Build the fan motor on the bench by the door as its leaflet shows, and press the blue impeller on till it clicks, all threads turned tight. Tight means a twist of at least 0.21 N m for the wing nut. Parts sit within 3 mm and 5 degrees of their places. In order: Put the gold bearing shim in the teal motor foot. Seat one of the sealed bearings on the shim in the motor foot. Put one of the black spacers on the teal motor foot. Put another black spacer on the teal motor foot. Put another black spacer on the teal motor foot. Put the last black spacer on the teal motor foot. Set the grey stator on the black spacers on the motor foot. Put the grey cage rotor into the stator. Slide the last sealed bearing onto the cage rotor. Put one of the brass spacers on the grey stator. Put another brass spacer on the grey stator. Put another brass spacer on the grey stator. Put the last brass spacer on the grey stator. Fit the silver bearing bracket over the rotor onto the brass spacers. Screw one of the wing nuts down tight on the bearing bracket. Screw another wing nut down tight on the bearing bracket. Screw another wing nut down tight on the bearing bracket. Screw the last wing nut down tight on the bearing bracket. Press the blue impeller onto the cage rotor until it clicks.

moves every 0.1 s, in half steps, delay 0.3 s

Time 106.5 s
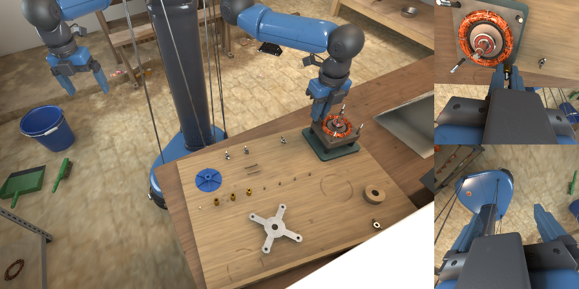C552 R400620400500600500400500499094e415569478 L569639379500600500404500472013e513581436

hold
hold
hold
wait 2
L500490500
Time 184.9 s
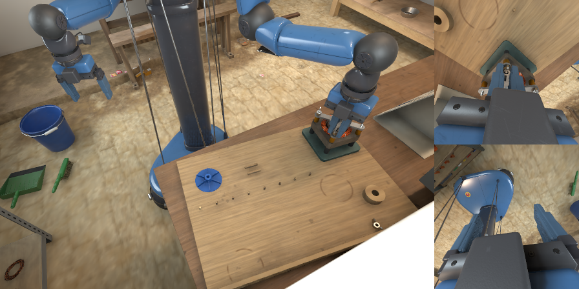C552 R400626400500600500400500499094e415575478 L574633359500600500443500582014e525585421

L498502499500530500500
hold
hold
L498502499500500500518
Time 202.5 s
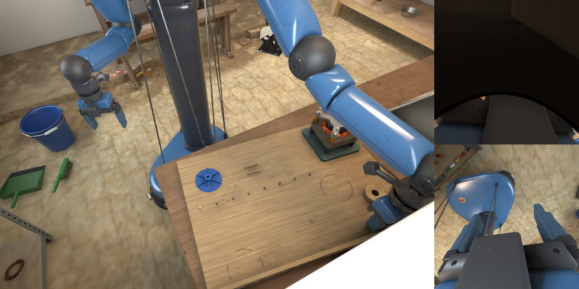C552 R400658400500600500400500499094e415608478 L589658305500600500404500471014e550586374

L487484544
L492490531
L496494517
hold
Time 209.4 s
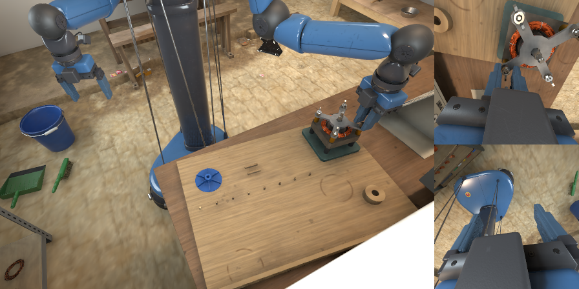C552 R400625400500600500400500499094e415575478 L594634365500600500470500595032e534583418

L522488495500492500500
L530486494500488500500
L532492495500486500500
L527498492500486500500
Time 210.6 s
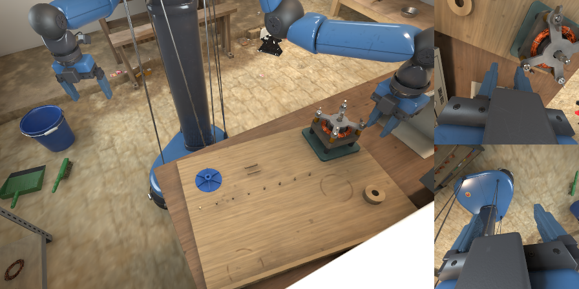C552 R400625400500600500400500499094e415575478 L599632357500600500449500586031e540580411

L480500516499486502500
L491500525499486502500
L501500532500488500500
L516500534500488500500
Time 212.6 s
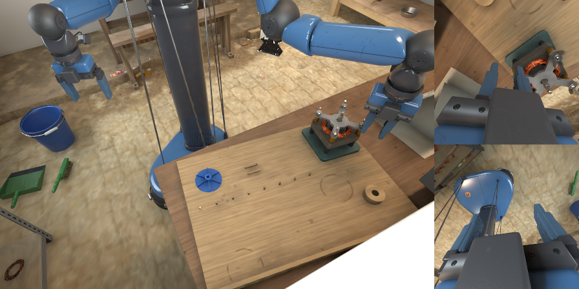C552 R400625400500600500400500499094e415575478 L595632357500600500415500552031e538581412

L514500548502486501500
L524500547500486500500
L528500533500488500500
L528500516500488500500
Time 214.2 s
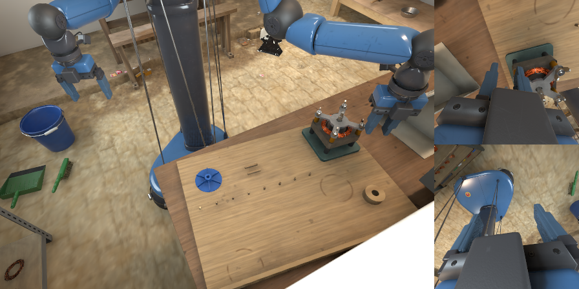C552 R400625400500600500400500499094e415575478 L598632358500600500401500516031e540580412

L494500549500486500500
L505500554500486500500
L513500542500488500500
L518500527502488501500
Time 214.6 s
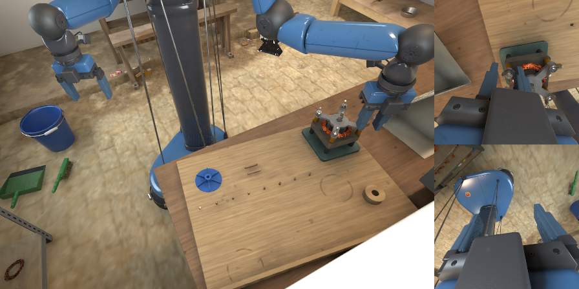C552 R400625400500600500400500499094e415575478 L595632365500600500400500506032e535583417

L524502514502488501500
L527500499500488500500
L524500485500486500500
L519498472500486500500
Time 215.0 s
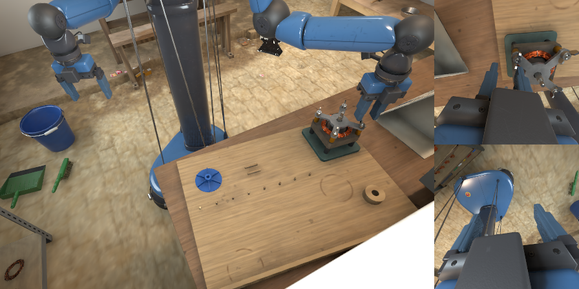C552 R399625400500600500400500499094e415575478 L598632371500600500400500497032e535583419

L513498458501488498500
L508498452499488497500
L495500461498488499500
L483500475500488500500
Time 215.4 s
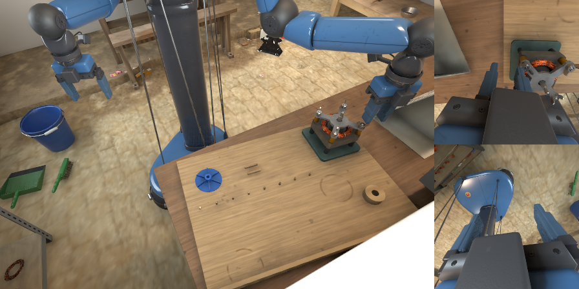C552 R400625400500600500400500499094e415575478 L603632366500600500401500486031e541581415

L477500487500486500500
L473498501500486500500
L471500515499488502500
L477500523499490502500
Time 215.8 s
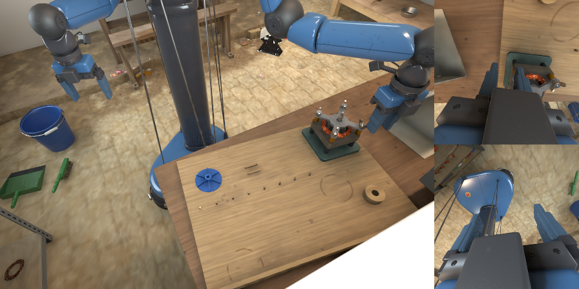C552 R400625400500600500400500499094e415575478 L601632360500600500403500477031e541580412

L485500531
L488504526
L489508509
L492508497
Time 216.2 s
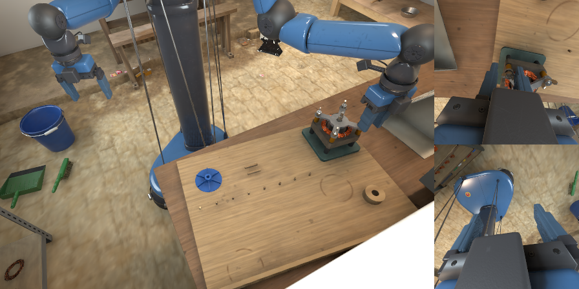C552 R400625400500600500400500499094e415575478 L596632364500600500405500470031e536582416

hold
hold
L498500499500500500480
hold
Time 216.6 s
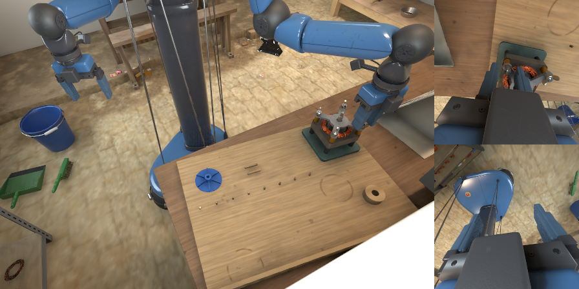C552 R400625400500600500400500499094e415575478 L594634365499600500405500470032e535583417

L500498500
hold
hold
L500498500500500500497
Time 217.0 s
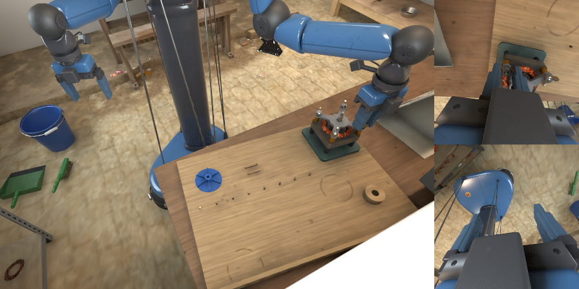C552 R400625400500600500400500499094e415575478 L594634365499600500405499470013e535583417

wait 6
L500496500498524499500
L500496500498548499500
L500496500500566500500
L500496500500576500500
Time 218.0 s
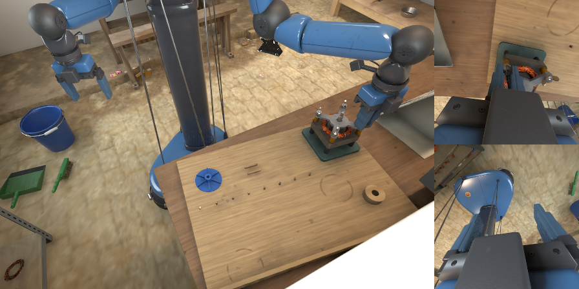C552 R400625400500600500400500499094e415575478 L594634365500600500403500477013e534583417

L500496500500578500500
L502496501500574500500
L502496501498562499500
L501496498499550497500
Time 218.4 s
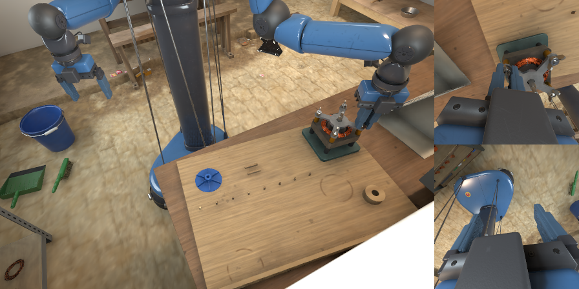C552 R400625400500600500400500499094e415575478 L594634365499600500405499530013e535583417

L501496498501538498500
L500498500500528500500
L502498501500516500505
hold
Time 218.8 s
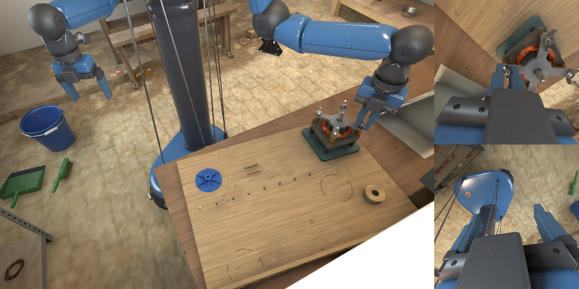C552 R400625400500600500400500499094e415575478 L594634365500600500423500564014e534583417

hold
hold
hold
L501498498500502500512
hold
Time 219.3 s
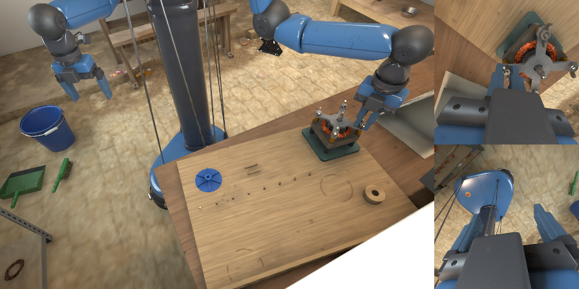C552 R400625400500600500400500499094e415575478 L594634365500600500427499568015e535583417

hold
hold
L499492502
L499476502
L488460499
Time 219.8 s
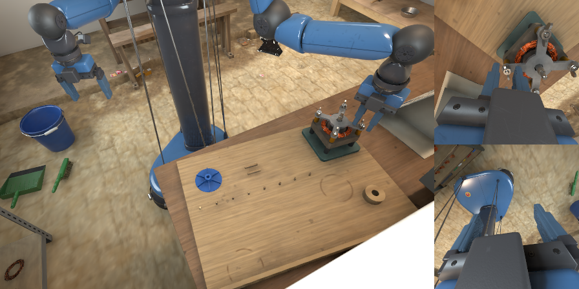C552 R400625400500600500400500499094e415575478 L594634365500600500427500569027e535583417

L472446496500498500500
L447458489500494500540
L418488482500492500540
L402510478500490500540
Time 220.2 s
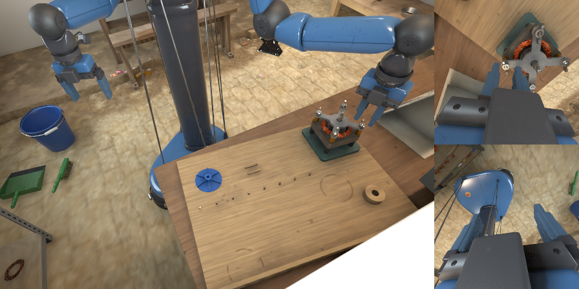C552 R400625400500600500400500499094e415575478 L591625364500600500427500568027e534583417

L397518478500490500540
L399520479499490502540
L401520480499492502535
L399518479501492503500
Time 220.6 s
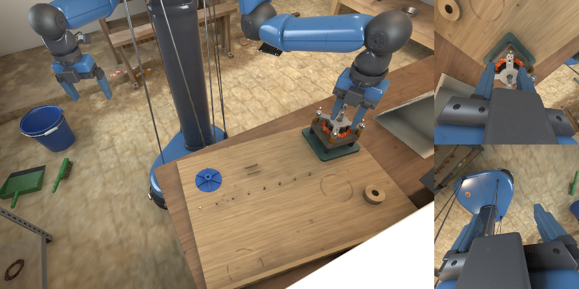C552 R400625400500600500400500499094e415575478 L572625360501600500422501563055e524585422

L399518479501490503500
L399518479499490502500
L399518479499490502500
L397518478499490502500
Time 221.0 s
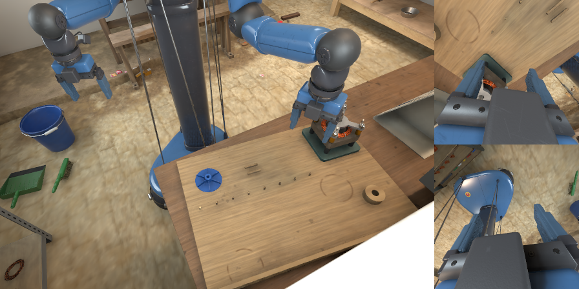C552 R400625400500600500400500499094e415575478 L550629355500600500418500558090e518586427

L399520479500490500500
L399520479500490500500
L400518477501490503500
L400518477501492503500
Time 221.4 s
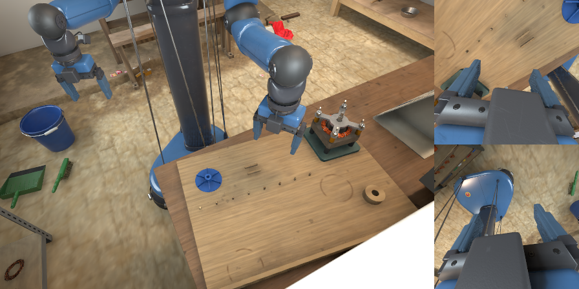C552 R400625400500600500400500499094e415575478 L527634351501600500414501551090e515587429

L398518476499492502500
L400518477499490502500
L408516480499490502500
L423512483499492502500
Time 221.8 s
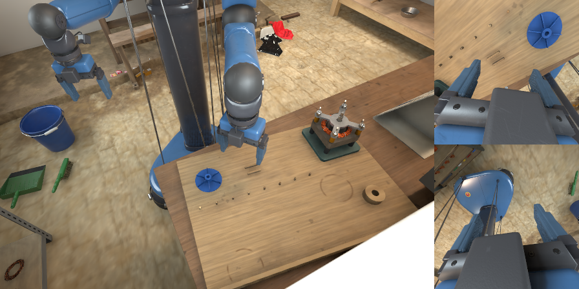C552 R400625400500600500400500499094e415575478 L505638346501600500411501545090e513586425

L446510488
L468506493501498503500
L488502497
hold
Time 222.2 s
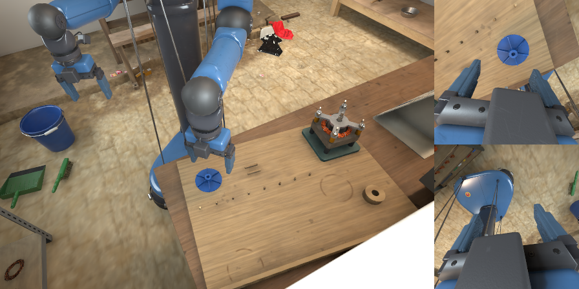C552 R400625400500600500400500499094e415575478 L489640343501600500408501540090e510586420

hold
hold
L498516499
L499536497
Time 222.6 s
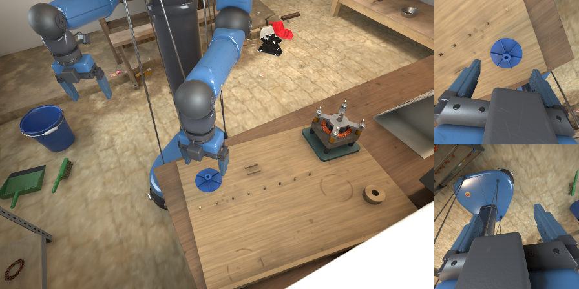C552 R400625400500600500400500499094e415575478 L487641342500600500408500540090e509585419

L501556498
L501568498
L500560500
L500540500498498499475
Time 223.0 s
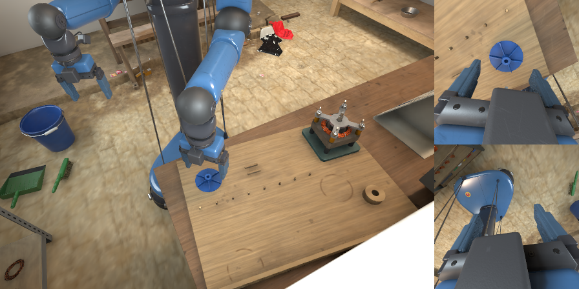C552 R400625400500600500400500499094e415575478 L487648342500600500408500540090e509585418

L500520500
L500508500
hold
hold
